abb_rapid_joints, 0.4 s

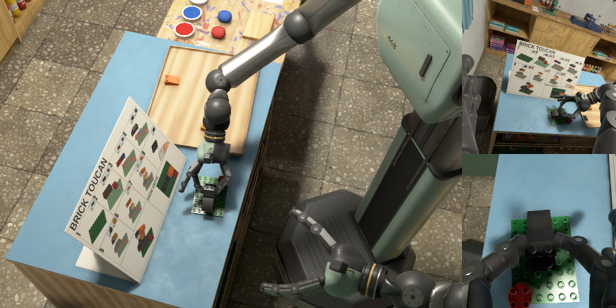R joints 16 25 -27 75 -52 -20 104, 544 -98 852, 29 59 -75, 90 -44 0, 25, tips 0 -21 144, 23 78 145, 0 22 146, -23 78 145. L joints -8 38 35 126 -68 6 164, 510 288 1266, 70 -67 -24, -61 -74 26, 126, tips 0 76 145, 23 -74 147, 0 -74 147, -23 -74 147. Torso joints 926. Base. Camera 733 586 2166, -18 -50 -85, -95 32 2
T_ROB_R: MoveAbsJ [15.8,24.5,-26.9,74.8,-52.2,-20.0,103.8], vmax, fine, tool0;
T_ROB_R: g_MoveTo 24.9;
T_ROB_R: Set_thumb [0.0,-21.1,144.1];
T_ROB_R: Set_index [23.0,77.8,145.2];
T_ROB_R: Set_middle [0.0,21.6,145.9];
T_ROB_R: Set_ring [-23.0,78.2,144.9];
T_ROB_L: MoveAbsJ [-8.0,38.5,35.2,126.2,-67.7,5.7,163.8], vmax, fine, tool0;
T_ROB_L: g_MoveTo 126.1;
T_ROB_L: Set_thumb [0.0,75.8,144.9];
T_ROB_L: Set_index [23.0,-74.1,146.5];
T_ROB_L: Set_middle [0.0,-74.1,146.5];
T_ROB_L: Set_ring [-23.0,-74.1,146.5];
Set_torso [925.6];
Set_base [0.0,0.0,0.0];

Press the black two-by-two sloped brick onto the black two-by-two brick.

T_ROB_R: MoveAbsJ [15.8,24.6,-26.8,75.3,-52.4,-20.3,104.2], vmax, fine, tool0;
T_ROB_R: g_MoveTo 28.3;
T_ROB_R: Set_thumb [0.0,-23.0,143.5];
T_ROB_R: Set_index [23.0,77.9,144.4];
T_ROB_R: Set_middle [0.0,23.4,145.4];
T_ROB_R: Set_ring [-23.0,79.1,145.0];
Set_base [-0.2,0.0,0.0];
